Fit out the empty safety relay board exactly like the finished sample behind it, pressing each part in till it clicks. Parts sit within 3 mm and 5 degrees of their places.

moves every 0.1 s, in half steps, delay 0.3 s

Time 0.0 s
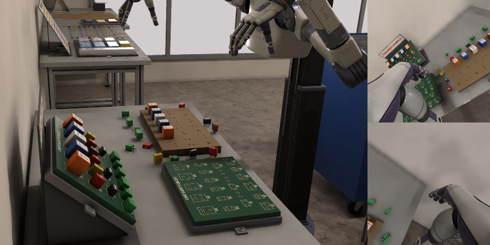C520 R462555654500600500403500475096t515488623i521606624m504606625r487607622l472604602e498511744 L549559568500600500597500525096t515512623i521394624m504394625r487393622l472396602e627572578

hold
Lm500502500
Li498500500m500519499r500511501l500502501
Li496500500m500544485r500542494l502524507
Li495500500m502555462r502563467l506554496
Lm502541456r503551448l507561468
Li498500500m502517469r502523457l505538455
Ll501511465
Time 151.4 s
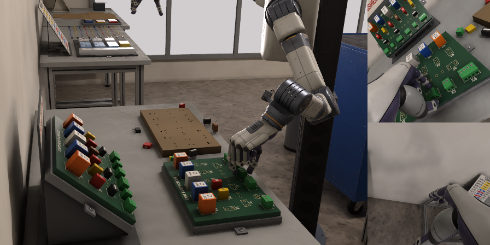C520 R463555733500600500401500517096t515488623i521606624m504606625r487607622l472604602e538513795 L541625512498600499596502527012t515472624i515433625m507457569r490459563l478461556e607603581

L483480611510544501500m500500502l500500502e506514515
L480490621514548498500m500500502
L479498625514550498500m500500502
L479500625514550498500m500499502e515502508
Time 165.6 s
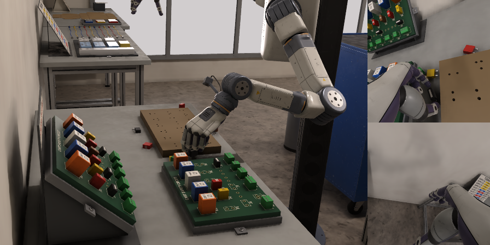C520 R463555733500600500401500517096t515488623i521606624m504606625r487607622l472604602e538513795 L511631554489598514580500560021t515478624i515428625m506457574r490460566l479461559e612604585

hold
Lt500494500i500504500
hold
Li500504500
Lt500496500i500504500
Lt500496500i500504500
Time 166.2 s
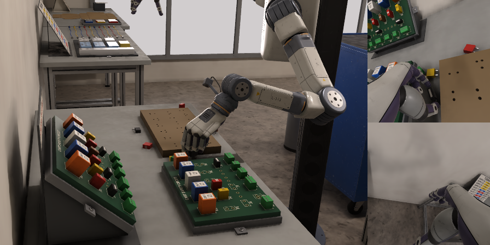C520 R463555733500600500401500517096t515488623i521606624m504606625r487607622l472604602e538513795 L511632553489598514580500561020t515477624i515428625m506457574r490460566l479461559e612604586

Li500504500
Lt500498499i500503499
Lt500492498i501508498m500500498r500500498l500500499
Lt501487496i502513496m500500497r500500497l501500497
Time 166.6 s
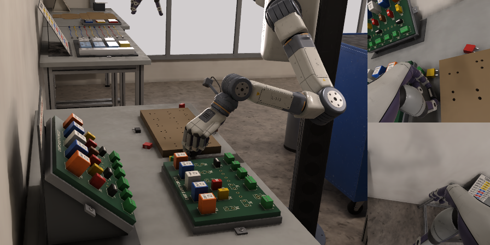C520 R463555733500600500401500517096t515488623i521606624m504606625r487607622l472604602e538513795 L511632553489598514580500561012t515471625i515433626m506457574r490460566l479461559e612604586

Lt501486496m500500497
L500496500t501486496i501513496m500500497r500500497l501499497
L500488500m500500497r500500497
L500474500500498500500m500500497l500500498
L502460496500496500500m500500497r500500497l500500498
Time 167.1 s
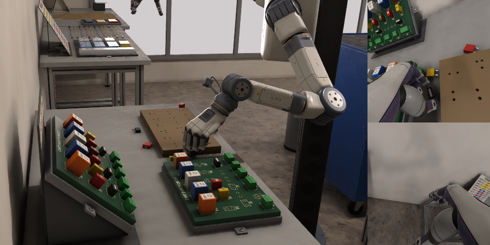C520 R463555733500600500401500517096t515488623i521606624m504606625r487607622l472604602e538513795 L511632553489598514580500560010t515470624i516434625m506457571r490460563l479461557e612604586

L510446479500486500500
L521436453500472500500m500500497r500499497l500499498
L533440425500454500500
L543454402500440500500
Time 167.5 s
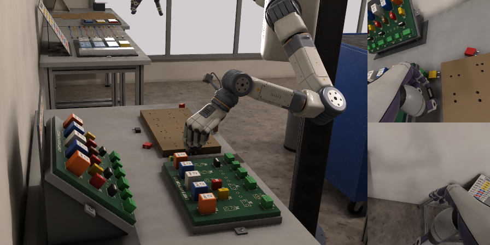C520 R463555733500600500401500517096t515488623i521606624m504606625r487607622l472604602e538513795 L511627553489598513579500561010t515470624i515434625m506457567r491460560l479460554e612604584

L549474387500430498500m500499498r499499499l500499498
L550490381500426498500e478494485
L550498381500426498500e474492481
L550502383500426500500m500499499r500499499e467492480
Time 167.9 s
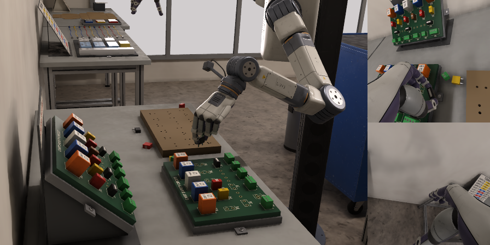C520 R463555733500600500401500517096t515488623i521606624m504606625r487607622l472604602e538513795 L516616540485598510560501580010t515470624i515434625m506457565r491459557l479459552e610602582

L547508392500430500500e463492480
L541514402498438498500e463490480
L533520419498450498500e468490484
L525526439498462498500e474494489
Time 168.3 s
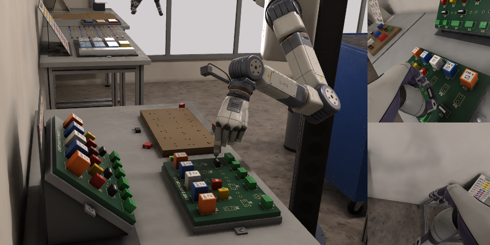C520 R463555733500600500401500517096t515488623i521606624m504606625r487607622l472604602e538513795 L526615517482598503515499599010t515470624i515434625m506455563r490458556l478458551e605601579

L517530460498474498500e483498494
L510530479500486498500
L503522494
L500510500500498500500
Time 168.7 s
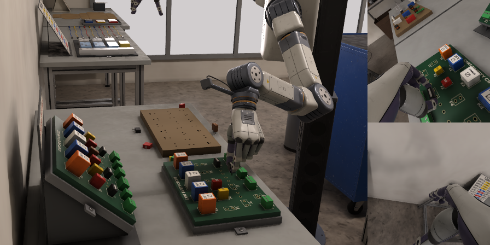C520 R463555733500600500401500517096t515488623i521606624m504606625r487607622l472604602e538513795 L533618501483598497480500598011t515470624i515434625m506455562r490458556l478458551e598599575

hold
L500500500498500500500
hold
hold
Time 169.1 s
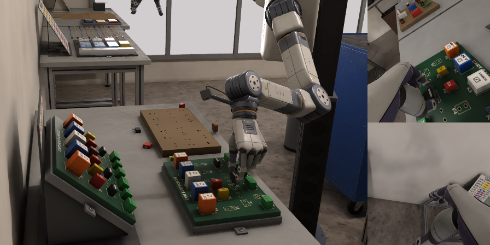C520 R463555733500600500401500517096t515488623i521606624m504606625r487607622l472604602e538513795 L534622498483599496474500596011t515470624i515434625m506455562r490458556l478458551e597600576

L498504500500502500500
L498508500498502500500
L500512500
L500510500
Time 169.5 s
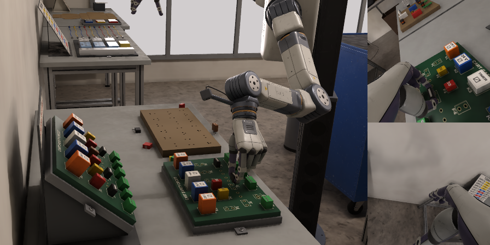C520 R463555733500600500401500517096t515488623i521606624m504606625r487607622l472604602e538513795 L534622498483598495473500596011t515470624i515434625m506455562r490458556l478458551e597600576

L500510500
L500508500
L500508500
hold
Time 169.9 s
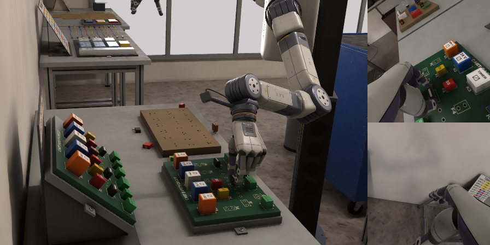C520 R463555733500600500401500517096t515488623i521606624m504606625r487607622l472604602e538513795 L534624498483598494474501597011t515470624i515434625m506455562r490458556l478458551e598601576

hold
hold
L500506500
L500514500
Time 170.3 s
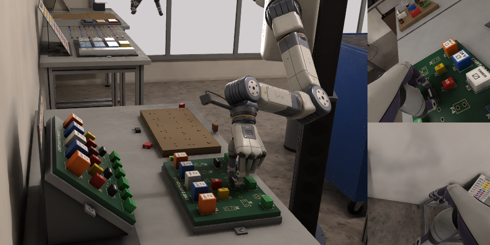C520 R463555733500600500401500517096t515488623i521606624m504606625r487607622l472604602e538513795 L534625498483598494474501597011t515470624i515434625m506455562r490458556l478458551e598601577

L500520500
L500520500
L500520500
L500518498502500500500
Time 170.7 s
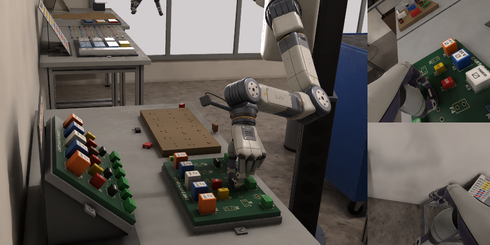C520 R463555733500600500401500517096t515488623i521606624m504606625r487607622l472604602e538513795 L534626498483598494474501597011t515470624i515435625m506455562r490458556l478458551e598601577

L500518498
hold
hold
L500506498t500488497i502512497r500499500
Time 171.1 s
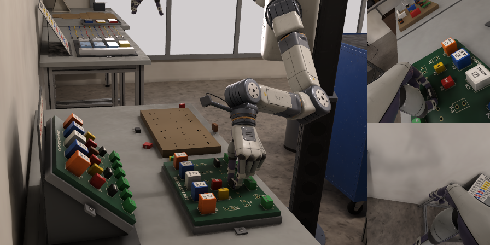C520 R463555733500600500401500517096t515488623i521606624m504606625r487607622l472604602e538513795 L534627498483598494474502597010t515470624i515434625m506455562r490458556l478458551e598602578

L500496500t500489497i502511497
L500496498t500490498i502510498
L500496500
hold
L500498500i501509498
Lt500490497
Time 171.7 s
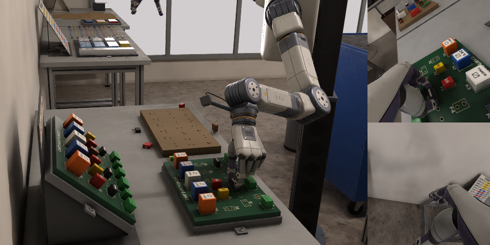C520 R463556732500600500401500517096t515488623i521606624m504606625r487607622l472604602e538513795 L534626498483598495474501597011t515471624i515434625m506455562r490457556l478458551e598602577

Lt500495499i501505499
L500500500t500499500i501500500
Lt500502500i500498500
L500498500t500504500i500496500
L500488502500502500500t500504500i500496500
L500470504500506500500t500504500i500498500m500500501
L498458520500518500500m500501505r500500503l500501501
L500458546500538500500m500501506r500501504l500502505e543496507
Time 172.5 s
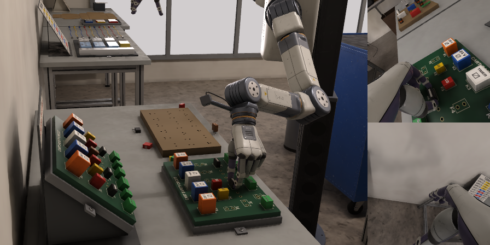C520 R463555733500600500401500517096t515488623i521606624m504606625r487607622l472604602e538513795 L534626498483598494474501597015t515473625i515432625m506455562r490457556l478458551e598602577

L498470571500558500500m500500506r500502507l500502504e563500519
L498480585500570500500m500500506l501501506
L497488589502574500500m500500502r500500503
L497494591502576500500m500500502r500500502l501500504
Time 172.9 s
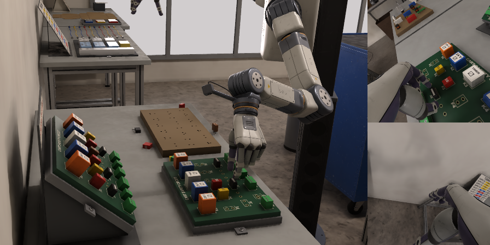C520 R463555733500600500401500517096t515488623i521606624m504606625r487607622l472604602e538513795 L533620502482598496486501599019t515477625i515430625m506456567r490457559l478459552e601601577

L497498591502576500500m500500502r500500502l500500502
L497500591502576502500
L495502591502576502500r500501501
L495502591500576502500m500500501r500501501
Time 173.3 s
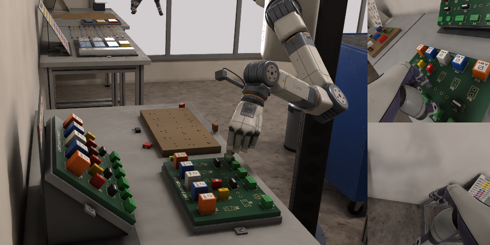C520 R463555733500600500401500517096t515488623i521606624m504606625r487607622l472604602e538513795 L533617519484599505533501594019t515477625i515430625m506456571r490459564l479461558e614601583

L495500591500576500500
L495500591502576500500
L493500593502578500500
L495502591502576500500
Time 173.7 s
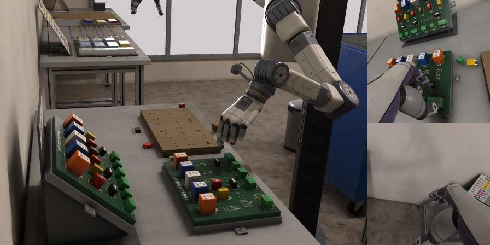C520 R463555733500600500401500517096t515488623i521606624m504606625r487607622l472604602e538513795 L532617537488599512574501567019t515477625i515430625m506456573r490460566l479461559e622600586

L493502592502576500500
L493502593502576500500
L493500595502576500500
L495500593502576500500
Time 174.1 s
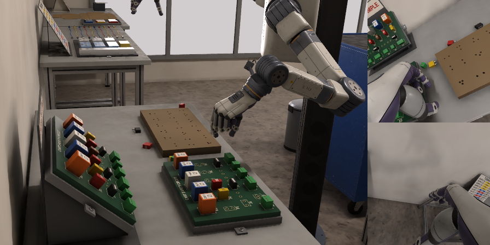C520 R463555733500600500401500517096t515488623i521606624m504606625r487607622l472604602e538513795 L532617555496599516597501523019t515477625i515430625m507456574r490460566l479461559e626596586

L495500593502576500500
L493502593502576500500
L493504593502576500500
L493506592500574500500
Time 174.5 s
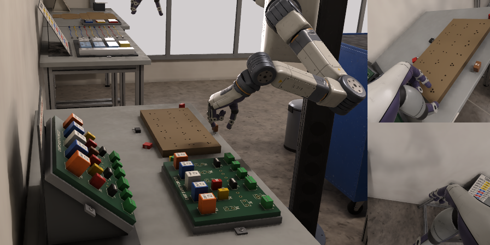C520 R463555733500600500401500517096t515488623i521606624m504606625r487607622l472604602e538513795 L531617573504599516596500473019t515477625i515430625m507456574r490460566l479461559e624594582

L494508585500568500500
L497512577502560500500e453482465
L498518565502552500500
L498526551502540500500
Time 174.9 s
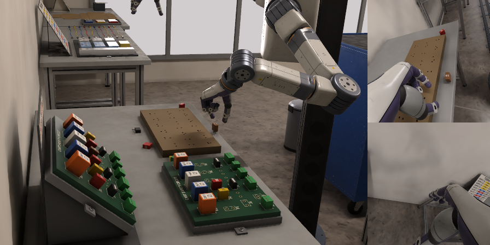C520 R463555733500600500401500517096t515488623i521606624m504606625r487607622l472604602e538513795 L530617591512599512571500430019t515477625i515430625m507456574r490460566l479461559e617591576

L498528534500528500500
L498526518500516500500
L499520508
hold
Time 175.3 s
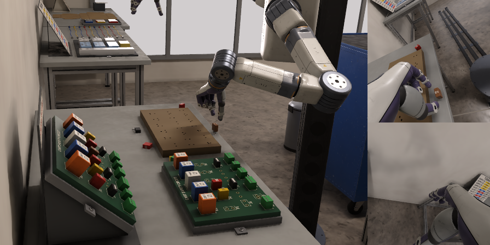C520 R463555733500600500401500517096t515488623i521606624m504606625r487607622l472604602e538513795 L530621604515599507542500409019t515477625i515430625m507456574r490460566l479461559e608589570

hold
hold
L500508498
L500518498
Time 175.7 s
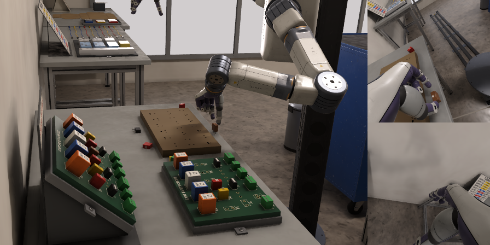C520 R463555733500600500401500517096t515488623i521606624m504606625r487607622l472604602e538513795 L530625606516599506535500406019t515477625i515430625m507456574r490460566l479461559e607589570

L500524500
L500524500
L500520500
L500514500500498500500
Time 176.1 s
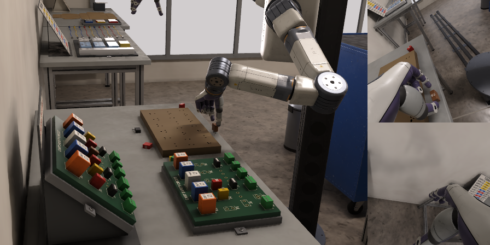C520 R463555733500600500401500517096t515488623i521606624m504606625r487607622l472604602e538513795 L530627606516599506536500407019t515477625i515430625m507456574r490460566l479461559e607589570

hold
hold
hold
Lt500494500i499505500
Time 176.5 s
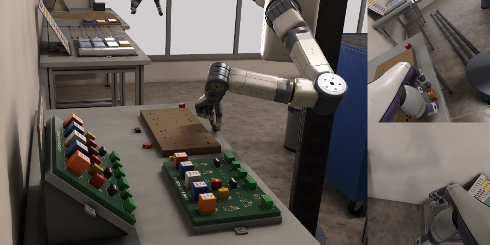C520 R463555733500600500401500517096t515488623i521606624m504606625r487607622l472604602e538513795 L530630606516599506536500407019t515477625i515430625m507456574r490460566l479461559e607590571

hold
Lt500494500i500505500
Lt500495500i501506500
Lt500498500i500504500
Lt501495498i501506498r500500499
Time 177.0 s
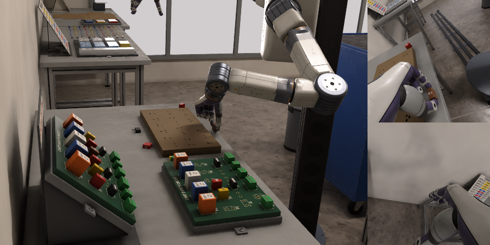C520 R463555733500600500401500517096t515488623i521606624m504606625r487607622l472604602e538513795 L530630606516599506536500407012t515472625i515433626m507456574r490460566l479461559e607590571

Lt501489497i501510497m500500497r500500497l500500498
Lt501485495i502514495l501500497
Li502513496m500500497r500500497
Lt501485496i502514496m500500497r500500497l501499498e497514510
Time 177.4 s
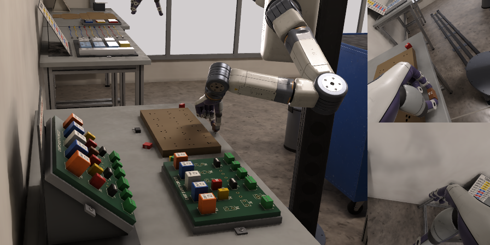C520 R463555733500600500401500517096t515488623i521606624m504606625r487607622l472604602e538513795 L530630606516599506536500407010t515471625i515436625m507456574r490460566l479461559e607590571

Lm500500497r500500497l500500498e497532523
Lm500500497r500500497l500500498e494542531
L500496500
L500488500m500500497r500499497l500499498
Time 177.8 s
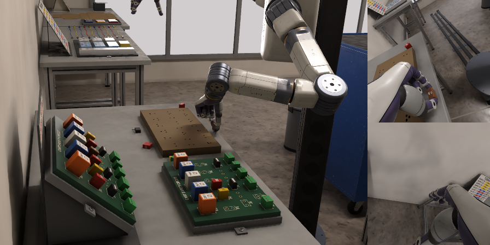C520 R463555733500600500401500517096t515488623i521606624m504606625r487607622l472604602e538513795 L530630606516599506536500407009t515470624i515436625m507456569r490460562l479460556e607591571

L500472496500498498500e499486488
L499456492500492500500
L498448480500474500500t501486496m500500497r499499498l500499498
L498446466500454500500
